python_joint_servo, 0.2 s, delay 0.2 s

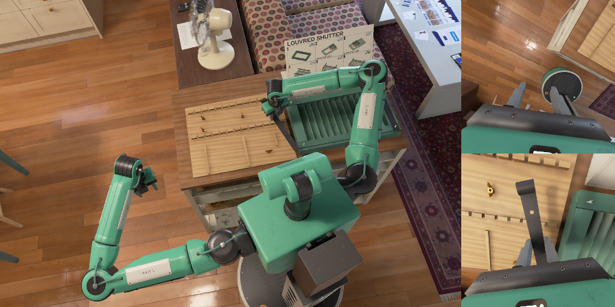R joints 106 43 -115 106 -86 72 59, 575 -215 107, 4 -1 -100, 3 -100 1, 26. L joints 97 82 -76 122 -78 107 42, 424 421 269, 0 0 -100, -1 -100 0, 52. Torso joints 611. Base. Camera -218 244 1504, 45 -12 -88, -43 -90 -10
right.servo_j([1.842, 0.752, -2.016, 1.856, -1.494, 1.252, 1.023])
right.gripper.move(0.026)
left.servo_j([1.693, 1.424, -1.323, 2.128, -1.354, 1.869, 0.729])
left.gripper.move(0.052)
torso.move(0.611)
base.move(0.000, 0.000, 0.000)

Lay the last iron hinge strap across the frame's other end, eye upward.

right.servo_j([1.869, 0.891, -2.071, 1.828, -1.508, 1.254, 1.155])
right.gripper.move(0.000)
left.servo_j([1.698, 1.421, -1.320, 2.123, -1.350, 1.877, 0.729])
torso.move(0.607)
